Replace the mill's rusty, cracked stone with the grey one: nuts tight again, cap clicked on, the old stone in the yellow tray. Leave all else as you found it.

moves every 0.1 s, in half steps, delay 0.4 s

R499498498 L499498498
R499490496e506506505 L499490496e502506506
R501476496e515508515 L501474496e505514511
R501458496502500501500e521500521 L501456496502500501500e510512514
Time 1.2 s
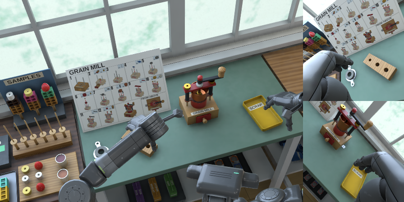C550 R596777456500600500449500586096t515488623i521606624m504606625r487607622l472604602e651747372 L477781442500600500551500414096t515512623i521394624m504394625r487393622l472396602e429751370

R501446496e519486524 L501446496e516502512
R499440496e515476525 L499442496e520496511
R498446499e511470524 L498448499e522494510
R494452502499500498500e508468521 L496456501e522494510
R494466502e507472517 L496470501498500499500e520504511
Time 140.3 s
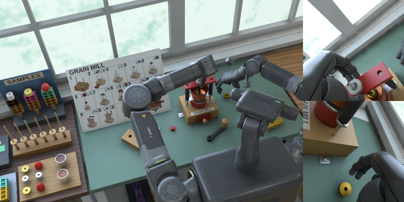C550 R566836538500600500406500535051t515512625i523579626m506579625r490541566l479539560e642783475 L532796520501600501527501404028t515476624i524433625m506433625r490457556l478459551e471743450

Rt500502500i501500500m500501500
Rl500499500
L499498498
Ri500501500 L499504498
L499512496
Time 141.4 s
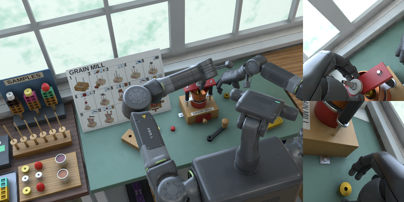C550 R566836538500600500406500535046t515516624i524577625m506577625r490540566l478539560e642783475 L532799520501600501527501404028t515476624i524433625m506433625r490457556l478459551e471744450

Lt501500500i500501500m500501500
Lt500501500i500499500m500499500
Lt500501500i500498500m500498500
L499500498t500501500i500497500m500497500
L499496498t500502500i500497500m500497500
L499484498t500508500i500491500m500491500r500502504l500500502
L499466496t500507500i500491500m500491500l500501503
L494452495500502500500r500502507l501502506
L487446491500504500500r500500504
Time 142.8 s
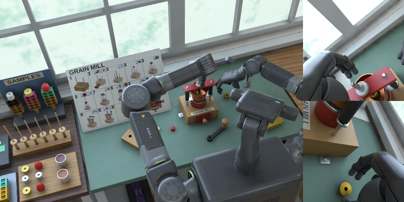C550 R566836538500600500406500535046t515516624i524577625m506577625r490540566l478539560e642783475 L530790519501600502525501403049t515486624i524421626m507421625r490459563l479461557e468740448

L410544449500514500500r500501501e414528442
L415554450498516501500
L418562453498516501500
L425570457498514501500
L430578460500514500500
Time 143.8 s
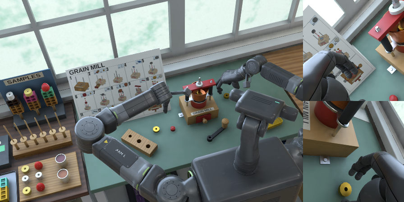C550 R566836538500600500406500535046t515516624i524577625m506577625r490540566l478539560e642783475 L491811498501600501501501400050t515486624i524421626m507421625r490460566l479460559e430754420

L494554495500508500500
L499526498
L499508498
hold
hold
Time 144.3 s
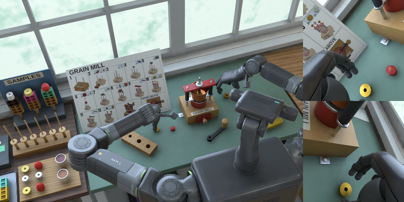C550 R566836538500600500406500535046t515516624i524577625m506577625r490540566l478539560e642783475 L483833493500600500489500401050t515486624i524421626m507421625r490460566l479460559e426764415

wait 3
L502496501
hold
hold
L501498498
hold
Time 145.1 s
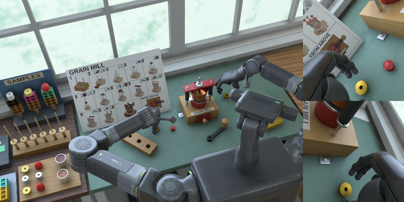C550 R566836538500600500406500535046t515516624i524577625m506577625r490540566l478539560e642783475 L483836493500600500489500401050t515486624i524421626m507421625r490460566l479460559e426764415

hold
R499506498t500505500i500495500m500495500 L499508498t500495500i500505500m500505500
R499516498 L499518496
R499524498i500495500m500495500 L499524496t500495500i500505500m500505500
R501524498t499504500i500495500m500495500 L499524498t500496500i500506500m500505500
R501516498t499504500i500495500m500495500 L499516498t500496500i500506500m500505500
R501508498i500495500m500495500 L499508498t500496500i500506500m500505500
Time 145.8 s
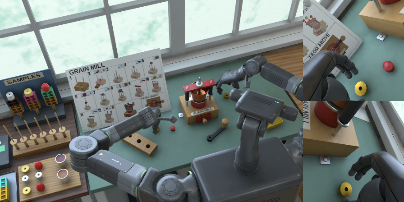C550 R566837538500600500406500535039t516520624i524574625m506574625r490540566l478539560e642784475 L483837493500600500489500401043t515483624i524425626m506425625r490460566l479460559e427765415

Rt500504500i500495500m500495500 Lt500496500i500506500m500505500
Rt500504500i500495500m500495500 Lt500496500i500506500m500505500
Rt500505500i500495500m501495500 Lt500496500i500506500m500505500
Rt500499500i500494500m501500500 Lt500496500i500506500m500505500
Rt500504499i499498499m500499499 Lt500501500i500501500m500505500
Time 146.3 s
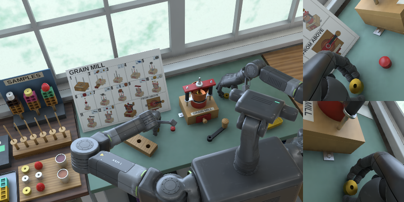C550 R566841538500600500406500535027t515525624i524566625m506567625r490540566l478539560e641785475 L483841493500600500489500401030t515477624i524433626m506432625r490460566l479460559e427768416

Rt501510497i499497498m499496498r500501498l501501498 Lt500497499i500503499m500501499
Rt502517496i499495498m499493498r500500497 Lt501491498i499505498m500502498r500500499
Rt501512497i499495498m500495498r500500497l501501497 Lt501484497i499507498m500504498r500500497l500500497
Rr500500497 L501498498t501486497l501500497
Rr500500497l500500498 Lr500500497
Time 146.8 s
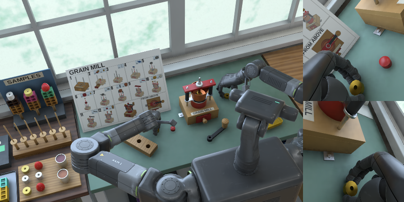C550 R566841538500600500406500535023t515526624i524563625m506564625r490540566l478539559e641785475 L483841493500600500489500401024t515477625i524437626m507437626r490460566l479460559e427768416

Ri499494499r500500497l500500498 Li499508498m499505498r500500497l501499498
Ll500500498
Rr500500497l500501498 Lr500500497l500500498
R502496499 Lr500500497l500500498
Rr500501497l500501498
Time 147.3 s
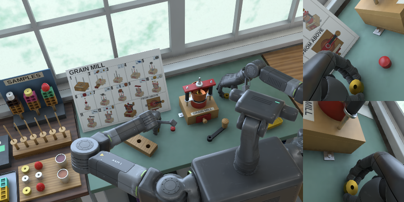C550 R566841538500600500406500535021t515527624i524563625m506564625r490540561l479540555e641785475 L483841493500600500489500401022t515474624i524438626m507437625r490460562l479460556e427768416

Lr500499498l500499498
Rl500501498
Rr499501499
Lr499499499l500499499
R499490498 L499490498
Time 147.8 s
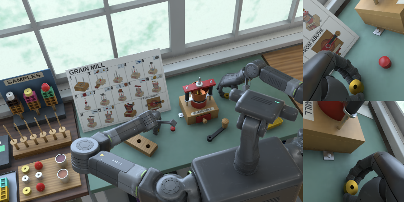C550 R566841538500600500406500535021t515527624i524563626m506564625r491541557l479541552e642785475 L483841493500600500489500401021t515474624i525438626m506437625r490459558l479459552e427768416

R499474498r500502499 L499476498
R499450498500498500500e504474507 L502454501i498508497r500499499
R499426496 L509434504e501466504
R496406493500496500500 L519416509500502500500e505454511
R491394490500494500500 L530404516500504500500e512450519
R486390487499494498500 L540404522e519454528
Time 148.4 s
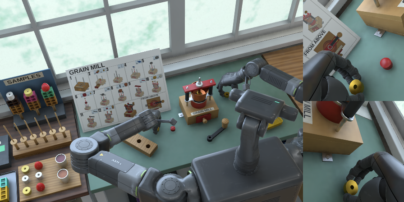C550 R566837538500600500406500535021t515527624i524563626m506564625r490543556l478542551e642783475 L483837493500600500489500401021t515474624i525438626m506437625r490458557l478458551e426766415

R479386485500496500500 L546404528500502500500r500499499e527454536
R471390477500496500500 L553408531500502500500t501487497e535452542
R463396471500494500500 L558410533500502500500
R450408464500494500500 L561416537500502500500m500505498
R440422457500494500500 L566422539t501486496
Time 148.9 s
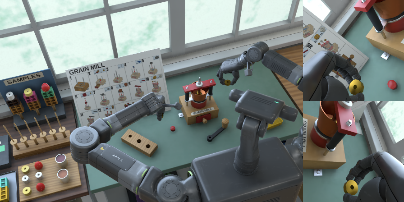C550 R564811536500600500405500531021t515527624i524563626m506564625r490543556l478542551e642772477 L491815498500600500487500401022t515474624i524438626m506437625r490458556l478458551e430754420

R439448455 L568430541502502499500
R444474456500496500500 L568438541502502499500
R457502467 L562456536i498509497e558478543
R473520479 L551480531500502500500e549482534
R489524491498498501500 L535506519e532498524
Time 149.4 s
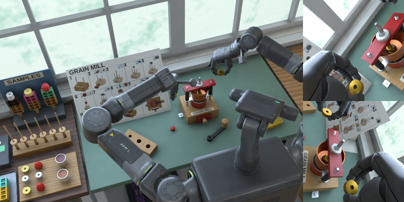C550 R551790527500600501404500527021t515527624i524563626m506564625r490543556l478542551e636763481 L507794508500600500485500401021t515474624i524438626m506437625r490457556l478458551e442744433

L517522510
R497500497t500510498 L507524502
hold
hold
Lt500485496m500506498
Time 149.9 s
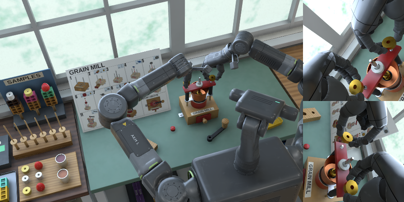C550 R545793523500600500403500525021t515527624i524563626m506564625r490543556l478542551e633765482 L519791515500600499484499401021t515474624i524438626m506437625r490457556l478458551e453741440

hold
hold
Lt501485496
L497498497
hold
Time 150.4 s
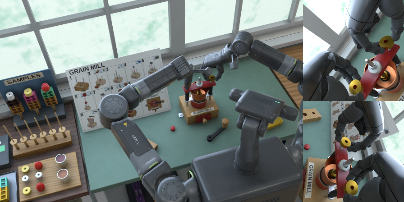C550 R545793523500600500403500525022t514527624i524563626m506564625r490543556l478542551e633765482 L519793515500600500484500401021t514474624i524438626m506437625r490457556l478458551e453743441

R499498498502500499500
hold
hold
hold
L499500498
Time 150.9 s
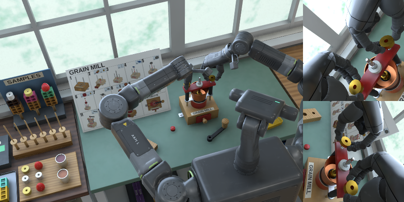C550 R545793523500600500403500525022t514527624i524563626m506564625r490543556l478542551e633765482 L519793515500600500484500401021t514474624i524438626m506437625r490457556l478458551e453743441

R499500496498502501500 L499502498502502499500
R497502497 L500504500
R497504497498500501500 L500504500
R497506497 L502508499
R499510498500506500500 L501512498502506499500
R499508498500536500500 L499508498500534500500
R499502498499568498500e515480496 L499502496500568500500t502485496
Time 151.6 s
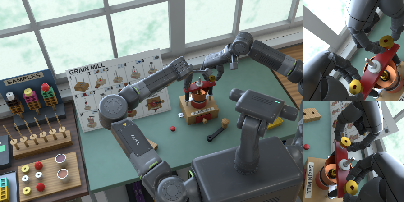C550 R544794523500600499403500526022t514527624i524563626m506564625r490543556l478542551e633765482 L519794516501600500483500401021t514474624i524438626m506437625r490457556l478458551e452743441

R499498498499584498500 L497502497500586500500
R499498498499588498500t502512497i499494498m500494498 L497500497502588499500
R499496498500582500500t502514497i499493498m500493498 L498498499502580499500
R499492498502564499500t502515496i498492497m500492498 L499494498502564499500
R499488496502542499500 L499490498500544500500e519512515
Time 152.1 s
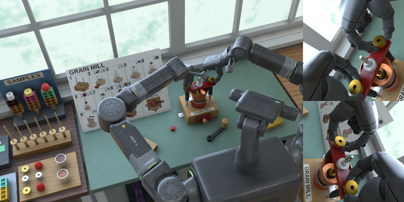C550 R544796523500600499415501553021t514527624i524563626m506565625r490543556l478542551e635763481 L519796516500600500454501411021t515474624i524438625m506437625r490457556l478458551e449749440

R499488496500520500500 L499490498500522500500
hold
hold
R501496496 L501496496
L501496496500500500500
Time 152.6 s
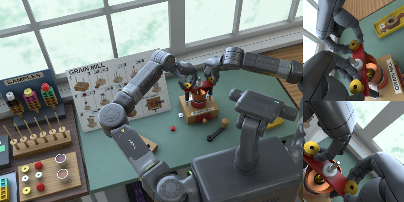C550 R544795523500600499456501590021t514528624i523563625m507565626r490543556l478542551e631760483 L519796516501600500414501449021t516474624i524437626m506437625r490457556l478458551e452756443

Lt499484496i498510497
hold
hold
hold
hold
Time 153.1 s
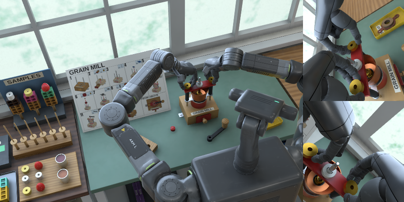C550 R544795523500600499457501590021t514528624i523563625m507565626r490543556l478542551e632760483 L519796516501600500414501450021t516474624i524438626m506437625r490457556l478458551e452756443

hold
R499496498
Rt502508498i499495499m500495498 L499496498t499491498i500506498m500504498
R501492496t500501500i500499500m500499500 L498494499t500499500i500501500m500501500
R501490496t500499500i500501500m500501500 L498492499500498500500t500501500i500499500m500499500
Rt500499500i500501500m500502500 Lt500501500i499498500m500498500
Rt500498500i500502500 L499494498502500501500t500502500i499498500m500498500
Rt500497500i500502500m500502500 Lt500502500i499498500m500497500
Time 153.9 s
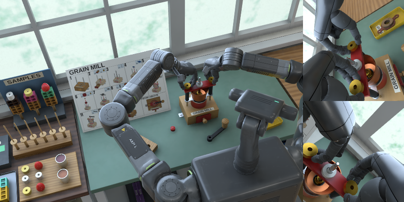C550 R544795523500600499457501590022t514527624i523564625m507565626r490543556l478542551e631760483 L519796516501600500414501450022t516474624i524437626m506437625r490457556l478458551e452756443

R499498498500488500500t500493500i500508499m500508499r500499502l500499501 L499498496500484500500t500507500i500490499m500491500r500501502l500501501
R499498498500464500500t501491500i500511500m500512499r500498506l501498505 L499500498499450498500t499509500i501488500m500488500r500502506l500500503
R499498498500442500500i500509500m500508499r500499505l500499503 L499498498500424500500t499506500i501490500r500501505l500501504
R499496498501434502500r500499503l501498504 L501498496500414500500r500501503l501503504
R499498498499446504500r500500502l501498503 L501496498498422494500r500500502l501502505e504450493
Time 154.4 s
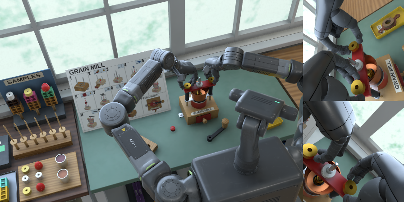C550 R544794522500600499456501590028t514524624i524567626m507568626r490543556l478542551e632760482 L519795516500600501414501449028t516477624i523434626m506434625r490457556l478458551e451755442

R497500497496478514500r500500502 L506498498497444484500r500500502
R493500496489506520500r500500502l500500502 L508498500499466475500t500499500r500500502
R490500495486520525500r500500502 L508500498500476471500r500500502l500500502
R484498496490518522500r500500502l500500501 L500500500499482475500r500500502
R475500507r500500502l500500501e490504503 L488500508500490485500r500500502
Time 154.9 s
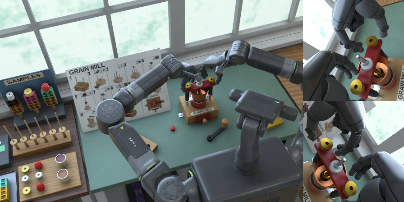C550 R544794522498600498422500562046t515516624i524577626m507578625r490541562l479539557e636764481 L519795516502600501460502408047t515484624i524422626m506423626r490459562l479461557e450745439

R467498522499504504500 L476498519
R462498536r500499501 L472498533r500501501
R471500544 L479500543r500501501
R497498549t497506500 L502498551
R526500538t494506499 L528500546t500493500
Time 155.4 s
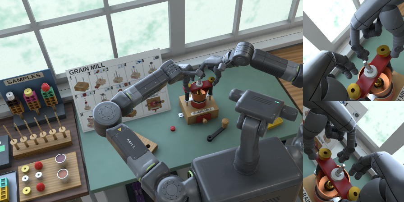C550 R539795523482598491430493571047t515516624i524577626m507578625r490541565l479538559e635766481 L520795517520598502476507403046t515484624i524422626m506423626r490459565l478461560e446749438

R548500509 L549500517t502492500
R554498478t494499500 L547498482t504494500
R538498452 L529496450
R509498443t499492501 L501496439t505504500e471488477
R473498458t503492501 L470500448t502509501e463492471
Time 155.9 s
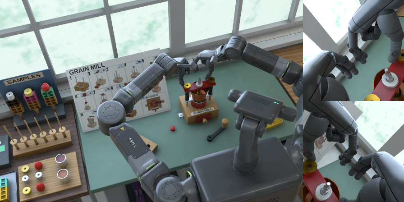C550 R537795533482598491430493571042t517520624i524577626m507578625r490540566l478539559e632767482 L518796528521598502476507403047t512484624i524422626m506423626r490460566l478461560e453751443

R452500485t505494501e467494514 L452500477t498511501
R447502517t507497501e453492518 L452502514t496509501
R464500542t506504500 L470502542t494505500
R496502549t502508500 L503504553t494500500
R528500538t497509499 L530502545t495495500
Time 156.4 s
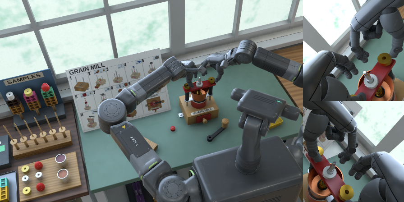C550 R541795524481598492430493571050t509513624i524577626m507578625r490540566l478539559e636767481 L522795519520598502476507403042t521479624i524422626m506423626r490460566l478461560e447749438

R551500510t495506499 L549502517t499492500
R555500480t493502500 L547498482t502492500
R539500453t493495501 L532496451t507495500
R511500443t496487502 L505498438t509503501
R476500453t501484502 L476502445t508511502
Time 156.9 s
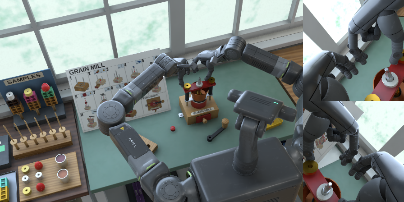C550 R536795532482598491430493571043t521520624i524577626m507578625r490540566l478539559e632766482 L518796528520598502476507403052t509489624i524422626m506422626r490460566l478461560e453750443

R450500479t507487502 L452502472t502515502e468502476
R444502516t508494501 L449504513t497514501e490502493
R462504542t507500501 L469504542t494509500
R496504551t503506500 L501504554t494502500
R527500544t499508500e504494499 L529500550t495496500
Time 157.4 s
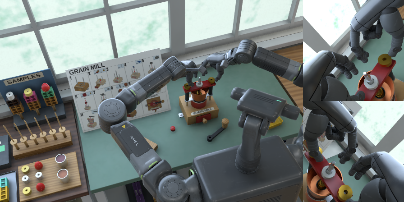C550 R542795524481598492430493571049t509513624i524577626m507578625r490540566l478539559e636767481 L522795519520598502476507403040t521478624i524422626m506423626r490460566l478461560e447749438

R546500528t494507500 L545500535t498491500
R548498515t492502500 L547498518t502491500
R532498501t493499500 L530496504t504493500
hold
Rt499499500 Lt502499500
